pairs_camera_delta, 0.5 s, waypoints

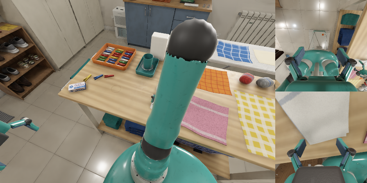R 133 86 707, -10 63 77, 79 52 -32, 92. L -344 159 347, 0 61 79, 34 -75 57, 96. Camera 641, 0 -61 -80

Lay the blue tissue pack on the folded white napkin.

R: position x=+6 y=-67 z=-4 rotation rx=-3.6 ry=-19.9 rz=-29.8 grip=+4
